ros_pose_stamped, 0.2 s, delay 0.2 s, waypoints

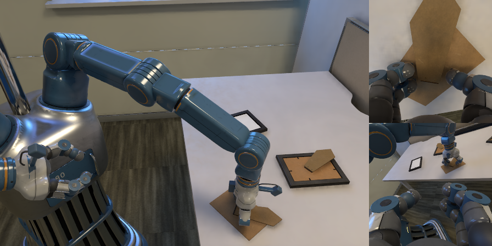R 404 -68 269, 29 87 -41, 79 -45 -41, 32, tips 0 -28 116, 15 27 117, -15 27 117. L 655 240 21, 1 0 -100, 52 -85 1, 43, tips 0 34 108, 15 -32 110, -15 -32 109. Camera 844 -246 712, -50 61 -61, 77 63 -1
right_pose: {position: {x: 0.4044, y: -0.0678, z: 0.2691}, orientation: {x: -0.774, y: -0.323, z: -0.356, w: 0.412}}
right_gripper: {position: 0.0323}
right_thumb: {thumb_x: 0.0000, thumb_y: -0.0283, thumb_z: 0.1155}
right_index: {index_x: 0.0152, index_y: 0.0266, index_z: 0.1173}
right_middle: {middle_x: -0.0152, middle_y: 0.0266, middle_z: 0.1173}
left_pose: {position: {x: 0.6549, y: 0.2404, z: 0.0207}, orientation: {x: 0.962, y: 0.272, z: 0.007, w: 0.003}}
left_gripper: {position: 0.0433}
left_thumb: {thumb_x: 0.0000, thumb_y: 0.0339, thumb_z: 0.1077}
left_index: {index_x: 0.0148, index_y: -0.0320, index_z: 0.1095}
left_middle: {middle_x: -0.0150, middle_y: -0.0322, middle_z: 0.1093}

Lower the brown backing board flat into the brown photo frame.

right_pose: {position: {x: 0.4038, y: -0.0676, z: 0.2695}, orientation: {x: -0.774, y: -0.323, z: -0.356, w: 0.412}}
right_gripper: {position: 0.0321}
right_thumb: {thumb_x: 0.0000, thumb_y: -0.0284, thumb_z: 0.1155}
right_index: {index_x: 0.0152, index_y: 0.0269, index_z: 0.1174}
right_middle: {middle_x: -0.0152, middle_y: 0.0269, middle_z: 0.1174}
left_pose: {position: {x: 0.6543, y: 0.2407, z: 0.0139}, orientation: {x: 0.960, y: 0.279, z: 0.004, w: 0.003}}
left_thumb: {thumb_x: 0.0000, thumb_y: 0.0335, thumb_z: 0.1077}
left_index: {index_x: 0.0148, index_y: -0.0324, index_z: 0.1096}
left_middle: {middle_x: -0.0150, middle_y: -0.0321, middle_z: 0.1094}
